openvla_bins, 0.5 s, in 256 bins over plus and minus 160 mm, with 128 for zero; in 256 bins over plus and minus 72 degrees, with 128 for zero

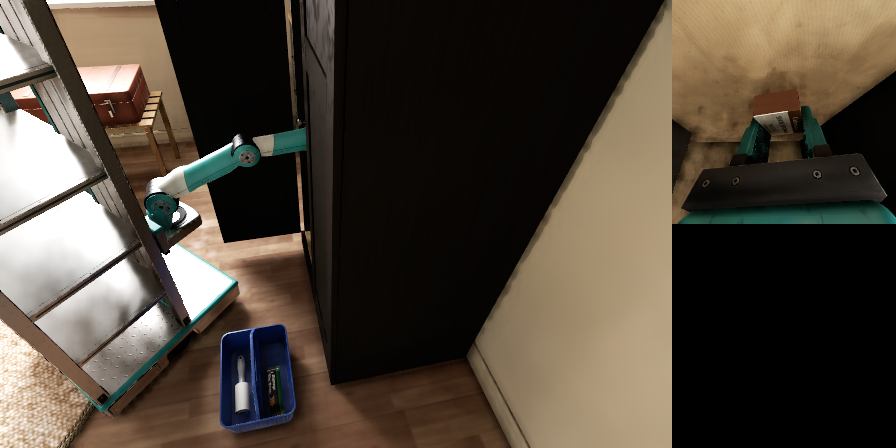R 47 -233 1472, 33 49 81, -59 -57 58, 39. Camera 1452, 2 -72 -69

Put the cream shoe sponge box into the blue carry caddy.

60 160 95 112 107 128 97
